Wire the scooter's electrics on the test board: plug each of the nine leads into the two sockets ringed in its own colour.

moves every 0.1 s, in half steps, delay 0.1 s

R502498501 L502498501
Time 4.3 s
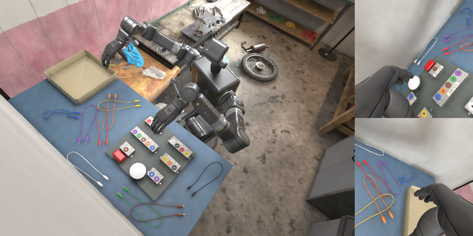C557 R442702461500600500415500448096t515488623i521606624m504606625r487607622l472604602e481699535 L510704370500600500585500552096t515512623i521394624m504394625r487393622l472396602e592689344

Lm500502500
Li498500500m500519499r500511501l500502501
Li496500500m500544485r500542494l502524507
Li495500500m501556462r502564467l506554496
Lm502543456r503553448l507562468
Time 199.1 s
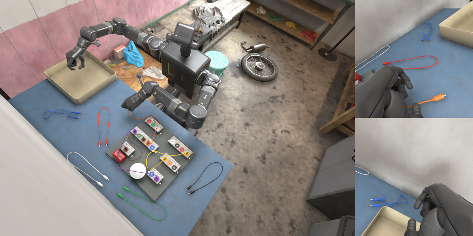C557 R381728466493590458441462428011t518529606i517565608m506543574r490540566l478539560e429721571 L461756429483596524583501555017t517475606i517429607m506457574r490459566l479461560e552706381

L493540529510508507500i500503502m500500501r500500501
L501528512505504505500i501504500
L503512503t501497500
Lt501494498i501507497m500500499r500500499l500500499
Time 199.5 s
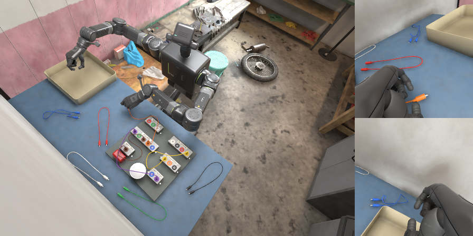C557 R381729465493590458441462428011t518529606i517565608m506543574r490540566l478539560e429721570 L458763437480592533586501550014t517474606i517433608m506457574r490460566l479461560e549713381

L502498499t502485494i503515493m500500497r500500497l500500497
Lt500499500i500500501m500499500r500501500l500500499
L502500499i499495503r500500501l500500501
L495508497m500500502
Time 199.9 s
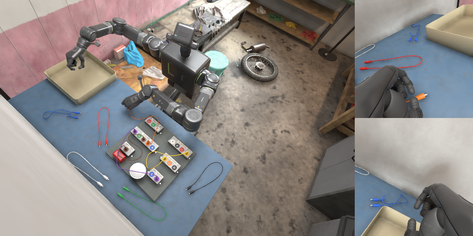C557 R381729466493590458441462428011t518529606i517565608m506543574r490540566l478539560e429721571 L458764437480592533586501550000t518464603i520444604m506457573r490460564l479461558e549713381

L487516497l500500501
L482520497t500501501
L482520497502500499500
L489526499
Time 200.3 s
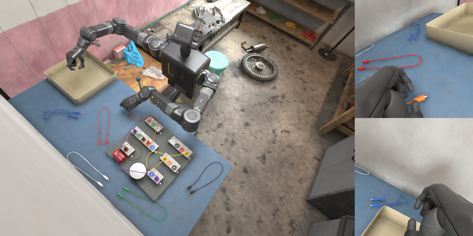C557 R381729466493590458441462428011t518529606i517565608m506543574r490540566l478539560e429721570 L455767436480592533586500550010t517471606i518435608m506457575r490460566l479461560e548716381

L498534501e492518502
L502532501
L504526499
L502516499
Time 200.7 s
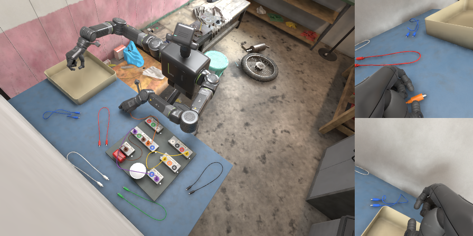C557 R381729466493590458441462428011t518529606i517565608m506543574r490540566l478539560e429721570 L454774436481592534586500550010t517471607i518435608m506457575r490460566l479461560e546719382

L502512499
hold
hold
hold
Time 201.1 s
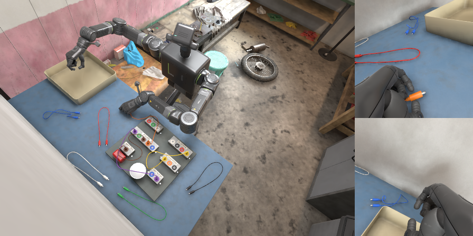C557 R381729466493590458441462428011t518529606i517565608m506543574r490540566l478539560e429721570 L454777436480592534586500550010t517471606i518435608m506457575r490460566l479461560e546722382

Lt500495500i500505500
hold
Li500505500
Li501505500
Lt500499500i501505500
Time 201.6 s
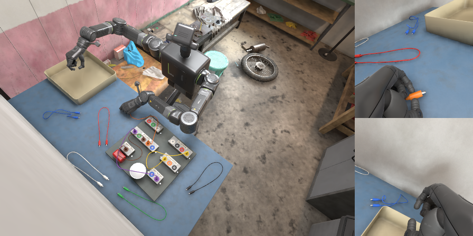C557 R381729466493590458441462428011t518529606i517565608m506543574r490540566l478539560e429721570 L454777436480592534586500550003t518467606i518440608m506457574r490460566l479461560e546722382

L504496499t500498500i501506500
L504492501t500501499i500502499
L502484501t500497497i500504496m500500497r500500497l500500498
L504472499498500501500t501494496i501506495l501500497
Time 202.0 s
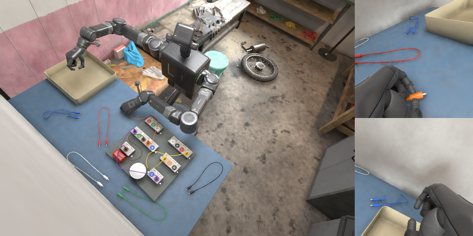C557 R381729466493590458441462428011t518529606i517565608m506543574r490540566l478539560e429721570 L454776436480592534586500550002t517467607i519443609m506457574r490460566l479461560e546721382

L507460494496500499500t501496498i501503498m500500497r500500497
L513442486488500495500t500499500i500501500m500500497r500500497l501499497e503444503
L520426474483500490500m500500497r500500497e509424504
L531416462478500487500t500499499i500502499m500500497l500500498e519418503
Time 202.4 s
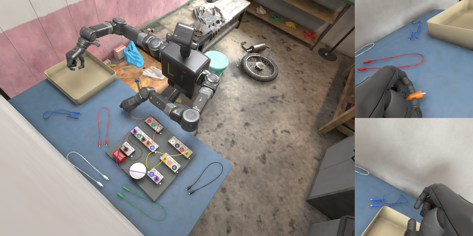C557 R381728465493590458441462428011t518529606i517565608m506543574r490540566l478539560e429721570 L455766433483594529586501550001t518466606i519443608m506457570r490460562l479460556e547715382

L539418452476500488500m500500497r500500497l500500498e528426503
L543418445476498488500t500496498i501505498m500500497e534432503
L545422438475498486500t500497499r500499498l500499498e538436502
L550432432475498486500m500499498e546444502
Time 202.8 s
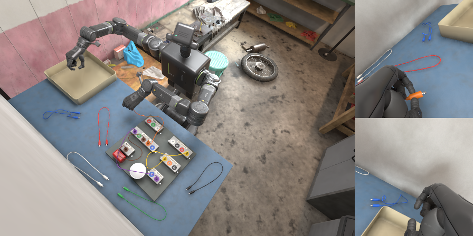C557 R381728466493590458441462428011t518529606i517565608m506543574r490540566l478539560e429721571 L464750422491599512586501551001t518466606i519443608m506457567r490460559l479460554e553699382

L552446427475500486500t501496499i501505498m500499498r500499499
L557462422473500487500t501497499i501504498r499499499l500499499
L560474417473498487500
L561486414475498486500
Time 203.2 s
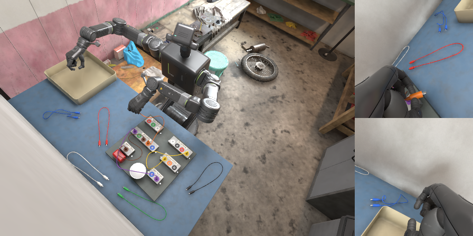C557 R381729466493590458441462428011t518529606i517565608m506543574r490540566l478539560e429721570 L475740406501600493586502551001t518466606i519444608m506456564r490459558l479459552e564690382

L561492414476498488500m500500501e556492493
L561494414474500489500e559492494
L564496416473500487500e557498495
L564498416475498486500e553502496
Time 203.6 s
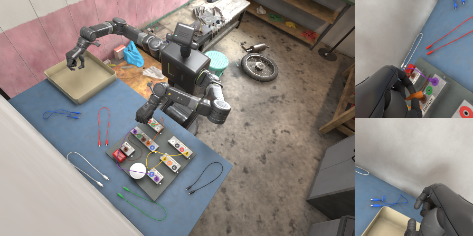C557 R381728466493590458441462428011t518529606i517565608m506543574r490540566l478539560e429721570 L489738387511596475586504551001t518466606i519444608m506456565r490458558l478458552e577688380

L561498414475498486500l500501501
L561494414474498489500
L563498414474498489500
L561498414475498486500e552510500
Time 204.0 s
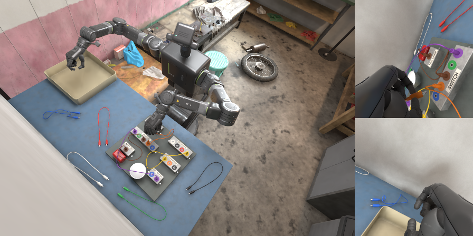C557 R381729466493590458441462428011t518529606i517565608m506543574r490540566l478539560e429721571 L500737370519590461585504552001t518466606i519444608m506456565r490458558l478459553e588690379

L561498414475498486500e551508503
L561496414476498488500
L563498414474498489500
L562510416473500487500
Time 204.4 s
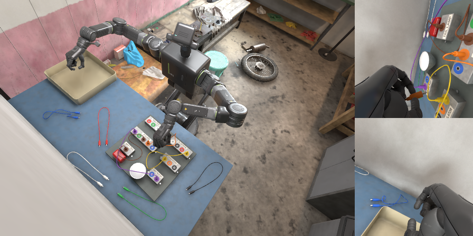C557 R381728466493590458441462429011t518529606i517565608m506543574r490540566l478539560e429721571 L514737351528579446585505552001t518466606i519444608m506456565r490458558l478459553e600693379

L555520422473500485500e534524501
L539540448474498489500e516522498
L520554476479498491500
L509550493486500494500t500496498l501499499
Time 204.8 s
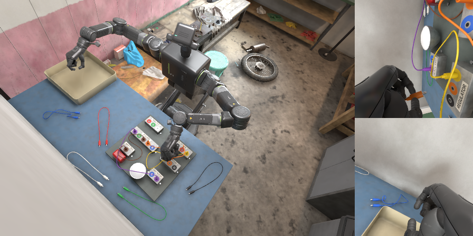C557 R381729465493590458441462428011t518529606i517565608m506543574r490540566l478539560e429721570 L526743335536563432585507552001t518466606i519444608m506456565r490458558l478459553e607698379

L504534499493500496500
L501514502496500499500l501500500
hold
L502498501500500500500t500497499
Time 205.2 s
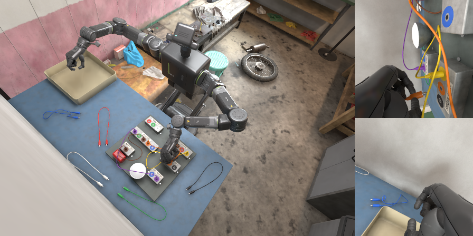C557 R381729465493590458441462428011t518529606i517565608m506543574r490540566l478539560e429721571 L526749334538558428585507551001t518466606i519444608m506456565r490458558l478459552e605702378

hold
hold
hold
hold
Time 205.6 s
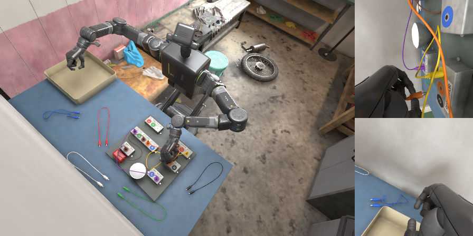C557 R381729465493590458441462428011t518529606i517565608m506543574r490540566l478539560e429721571 L526749334538558428585507551001t518466606i519444608m506456565r490458558l479459553e605702378

hold
hold
hold
hold
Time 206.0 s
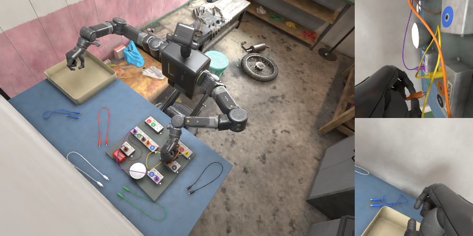C557 R381729465493590458441462428011t518529606i517565608m506543574r490540566l478539560e429721570 L526749334538558428585507551001t518466606i519444608m506456565r490458558l479459553e605702378

hold
hold
L502514499
L502528499
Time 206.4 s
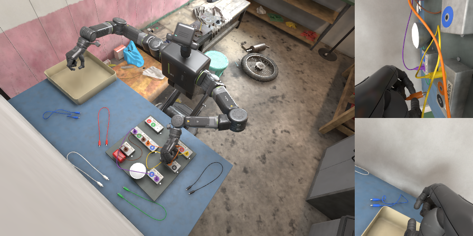C557 R381729465493590458441462428011t518529606i517565608m506543574r490540566l478539560e429721570 L526749334538558428585507551001t518466606i519444608m506456565r490458558l479459553e605702378

L502530501
L502522501
L502516501
L502512501
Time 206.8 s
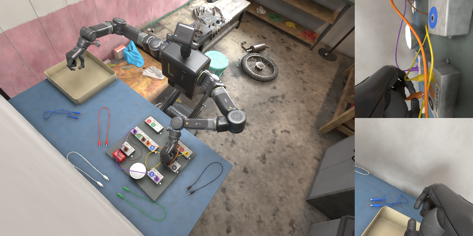C557 R381729465493590458441462428011t518529606i517565608m506543574r490540566l478539560e429721570 L526755334538558428585507551001t518466606i519444608m506456565r490458558l479459553e604704377

L502506501
L501504502
L499504504
L498502509e489494499
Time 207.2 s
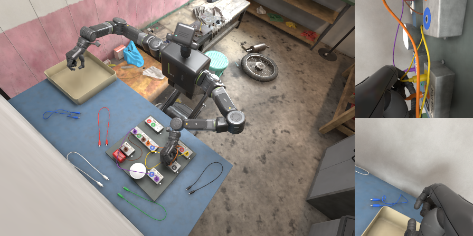C557 R381729465493590458441462428011t518529606i517565608m506543574r490540566l478539560e429721571 L526757334538558428585507551001t518466606i519444608m506456565r490458558l479459553e604705377

L497502513t500496498i500505498
L497502513t501495498i501506497m500500499r500499499l500500499
L500500506t501494498l500499499
L504500499t501493497i501507496m500499498
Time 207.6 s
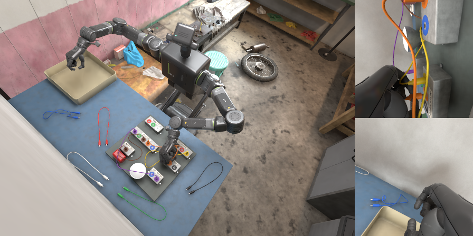C557 R381729466493590458441462428011t518529606i517565608m506543574r490540566l478539560e429721570 L525757336538558428585507551001t517466606i518444608m506456565r490458558l478459553e602704376

Li501508496r500499499l500499499
Lt501492496i501509495
hold
hold
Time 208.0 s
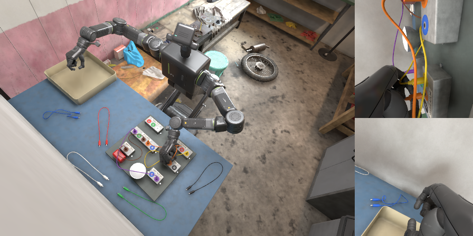C557 R381729466493590458441462428011t518529606i517565608m506543574r490540566l478539560e429721570 L525757336538558428585507551001t517466606i518444608m506455563r490457556l478458551e602704376

L502486499
L504472499
L505466496t501494498i501506497m500500499r500500499
L505472496t501496498i501504498
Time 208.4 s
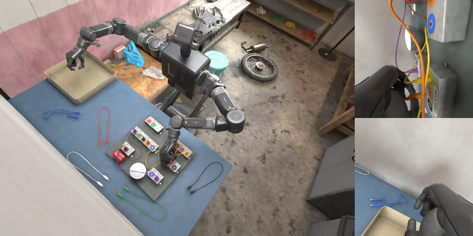C557 R381729465493590458441462428011t518529606i517565608m506543574r490540566l478539560e429721570 L525754336538558428585507551001t517466606i518444608m506455563r490457556l478458551e603704377

L503482497m500501501r500500501l501501501
hold
Li501505498m500501502r500501502
hold
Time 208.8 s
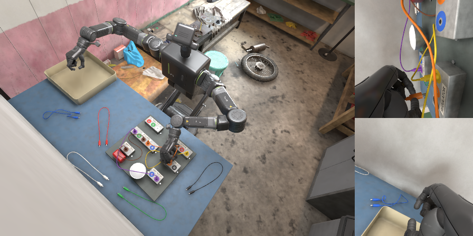C557 R381729466493590458441462428011t518529606i517565608m506543574r490540566l478539560e429721570 L525751335538558428585507551001t517466606i519444608m506456564r490457557l478459552e604703377

hold
L502504501
L500512500i501505497r500499499
L500518500
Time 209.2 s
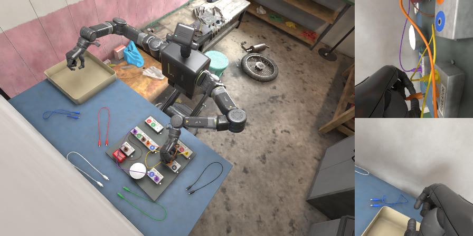C557 R381729466493590458441462428011t518529606i517565608m506543574r490540566l478539560e429721570 L525752335538558428585507551001t518466606i519444609m506456564r490458558l478459552e604703377

L500518500
L502516501
L502512501
L502506501e496496499
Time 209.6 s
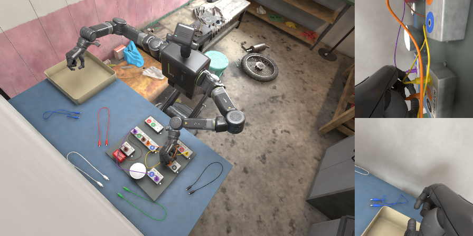C557 R381729465493590458441462428011t518529606i517565608m506543574r490540566l478539560e429721570 L525756335538558428585507551001t518466606i519444608m506456564r490457557l478459552e603704377

L502504501
L501502504
L500504506
L498502507t501495498i501506497m500499499
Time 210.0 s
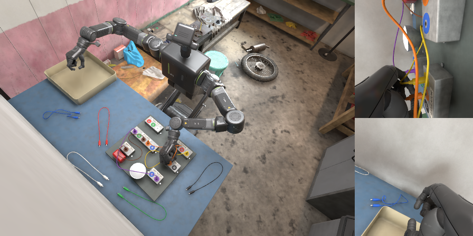C557 R381729466493590458441462428011t518529606i517565608m506543574r490540566l478539560e429721571 L525757336538558428585507551001t517466606i519444608m506456564r490457557l478459552e602704377

L500502506t501494497r500500499l500499499
Lt501493497i501507496
L504502499t501492496i501508495m500500499
L504502499t501491496i501509495
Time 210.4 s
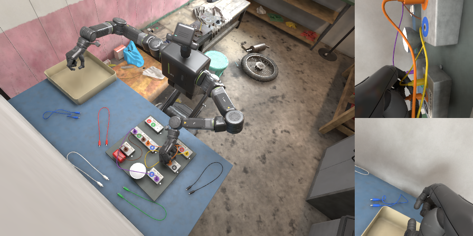C557 R381729466493590458441462428011t518529606i517565608m506543574r490540566l478539560e429721570 L524757337538558428585507551001t517466606i519444609m506455564r490457556l478458551e601704376

hold
hold
L504498499
L502496501
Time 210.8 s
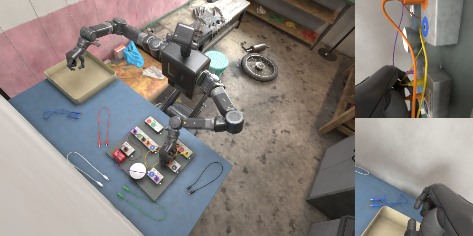C557 R381729466493590458441462428011t518529606i517565608m506543574r490540566l478539560e429721570 L524757337538558428585507551001t517466606i519444609m506455563r490457556l478458551e602704376

L503496503
L502496506t501494497i501507496
L502498506t501496498i500505497
L501502504m500500501
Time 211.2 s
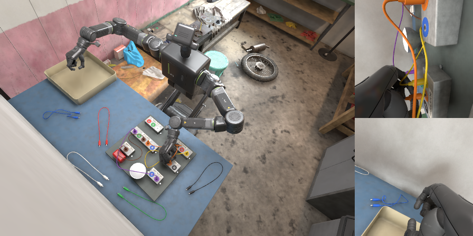C557 R381729465493590458441462428011t518529606i517565608m506543574r490540566l478539560e429721570 L524757337538558428585507551001t517466606i519444609m506455563r490457556l478458551e602704376

L501504502r500500501l501501501
L502506501m500500502
L502506499
L504504499t501495498i501506497
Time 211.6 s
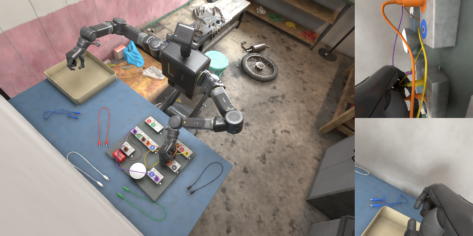C557 R381729466493590458441462428011t518529606i517565608m506543574r490540566l478539560e429721570 L524758338538558428585507551001t517466606i518444608m506455564r490457557l479459552e601704376

L505504496t501494498m500500499
Lt501493497i501507496r500500499l500499499
Lt502492497i502508496
Lt502492496i502509495m500500499
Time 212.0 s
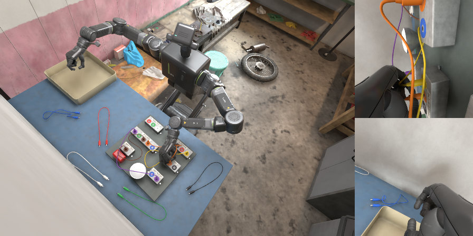C557 R381729466493590458441462428011t518529606i517565608m506543574r490540566l478539560e429721570 L524758337538558428586507551001t517466606i518444608m506455564r490457557l478459552e601705376

Lt502491496
hold
Lt502488494i502512493
L503504497t503480488i504519487m500500501r500500501l500501501
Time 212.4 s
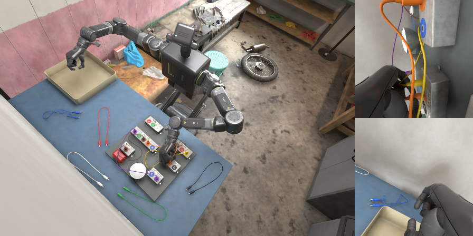C557 R381729466493590458441462428011t518529606i517565608m506543574r490540566l478539560e429721570 L524758337538558428586507551001t517466606i519444608m506455563r490457556l478458551e601705376

L505506496t505472481i506525479
L504508499t505472480r499500500
L502512499i507526478m500500499l500499499
L502516499
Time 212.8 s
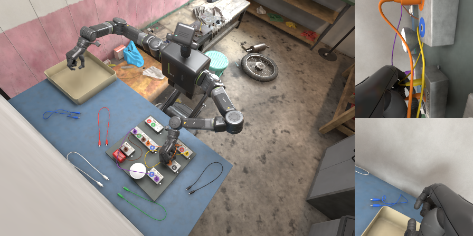C557 R381728466493590458441462428011t518529606i517565608m506543574r490540566l478539560e429721570 L524758337538558428585508551001t517465606i518444609m506455564r490457557l478459552e601705376

L502520499r500499499
L502524499
L502524499
L502526499
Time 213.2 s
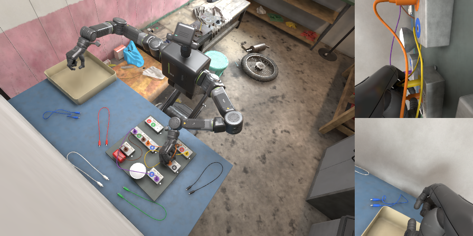C557 R381728466493590458441462428011t518529606i517565608m506543574r490540566l478539560e429721570 L524760337538558428585508552000t516464606i518443609m506455563r490457556l478458551e601706376

L502530499
L501530498t507473480i507528476
L501522498
L501516498
L501508498503500497500
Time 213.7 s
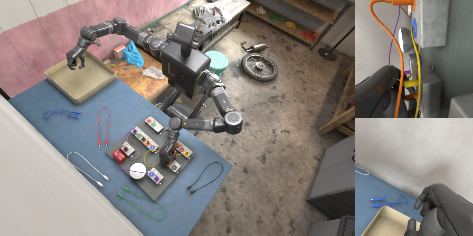C557 R381728466492590458442462429011t518529606i517565608m506543574r490540566l478539560e429721570 L525761337538558428585509552000t514464606i518443610m506455563r490457556l478458551e601707376

L501500498e494490502
L499494498
L499492498
hold
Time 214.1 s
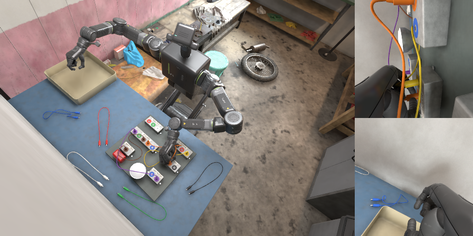C557 R381729466493590458441462428011t518529606i517565608m506543574r490540566l478539560e429721570 L525761337538559429585507552000t515464606i518443610m506455563r490457556l478458551e601705376

L500494500
hold
L502498501500500500500
hold
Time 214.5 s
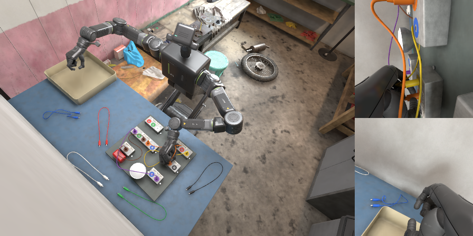C557 R381728465493590458441462428011t518529606i517565608m506543574r490540566l478539560e429721570 L525761337539559429585507552000t515464606i519443610m506455563r490457556l478458551e601705376

hold
hold
R512502484500502500500 Lt506472480
R523508464499504498500 Lt505477485i505523481m500500502r500501501l501501501
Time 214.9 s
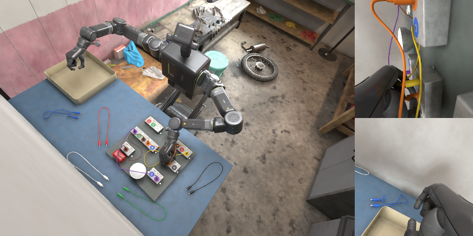C557 R381729465492590458441462429011t518529606i517565608m506543574r490540566l478539560e429721571 L525761337539559429585506552000t515464606i518443610m506455563r490457556l478458551e601705376

R537516440500508494500 Lt503491495i502509492m500501506r500502504l501502505
R547522423501514489500 L501496502t502504500i499495497m500501510r500502506
R553524413501518489500 L495484512501500504500t502508501i499491498m500501509r500502508l501502507
R553524413501518489500 L489468526505500511500t502509502i499491499m500500506r500501506
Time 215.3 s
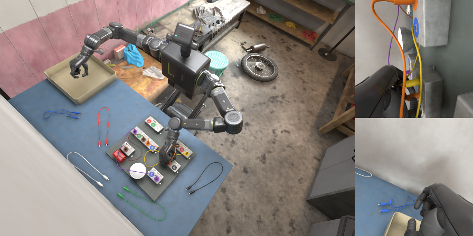C557 R389733452494591459434466433011t518529606i517565608m506543574r490540566l478539560e424724562 L524760337539559429585507552001t517465606i518441608m506457570r490459561l478460555e601705376

R553524415499518490500 L485454535514500519500t501506500r500501504
R554524412499518488500 L484444540520498526500t500502499i500499500
R553524413501518487500e477518396 L486438533521498531500t500499499l500500501
R551524413501518489500e485514394 L492436523521498531500e535486513
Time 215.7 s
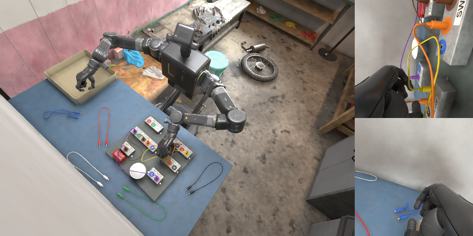C557 R399738435496591460424471441011t518529606i517565608m506543574r490540566l478539560e418730543 L521752344531569435584513553012t518472607i518434608m506456574r490460566l479461559e603703377

R553524413501518489500e492516390 L503434512523498531500e546490516
R553524413501518489500e500516388 L514436498523498531500e555498518
R553526413501518489500e507514390 L529448486521500531500
R553526413499518490500 L541458474521500531500
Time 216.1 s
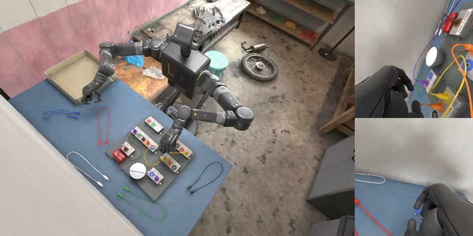C557 R411744415499592461414480453011t518529606i517565608m506543574r490540566l478539560e416733521 L521738346511585449578524557011t518471606i518435608m506456574r490460566l479461560e612701380

R553526415499518488500 L553470467523498531500
R551522415501518487500 L558476463523498531500
R551524415501518489500 L562478462521498531500
R551526413501518489500e544500398 L565480459521498531500
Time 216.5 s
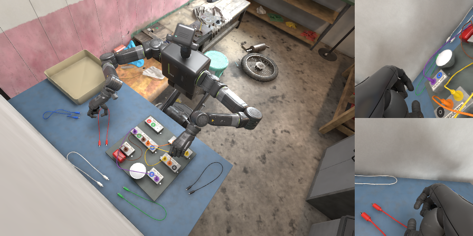C557 R423750396503592462407488465011t518529606i517565608m506543574r490540566l478539560e421736498 L531733340491593463571532563011t518471606i518435608m506456574r490460566l479461560e628708386

R549528416501518489500e552498404 L565482459521498531500
R546528421499518490500e556500412 L560482461521500531500
R538536435499518490500 L555484466520500528500
R525542456499516490500 L546488473517498522500
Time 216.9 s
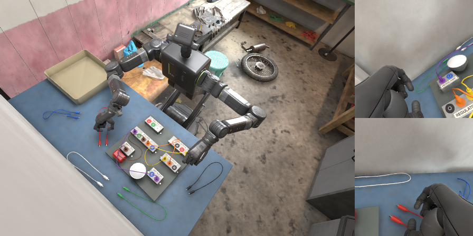C557 R433756378505592462403496477011t518529606i517565608m506543574r490540566l478539560e432736477 L544729331470593478562537569011t518471606i518435608m506456574r490460566l479461560e639716394

R513536478 L532488481510498514500
R506526492499504496500 L523490487505500509500
R502512499
R501502502 L504496501501500502500
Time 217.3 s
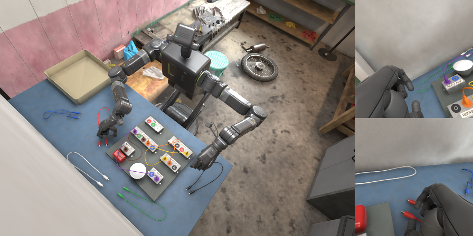C557 R436764373506592462401500484011t518529606i517565608m506543574r490540566l478539560e438739471 L550728327460590484558539572011t518471606i518435608m506456574r490460566l479461560e643719397

hold
hold
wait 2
L499498504
R501494502 L498498507
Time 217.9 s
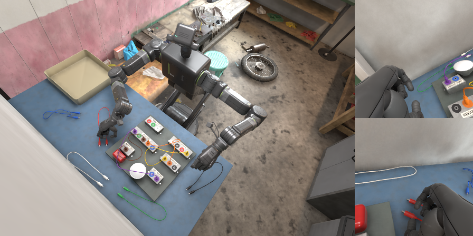C557 R436764373506592462401500483011t518529606i517565608m506543574r490540566l478539560e439739471 L550728327460590484558538572011t518471606i518435608m506456574r490460566l479461560e643719398

hold
hold
hold
Re498490499
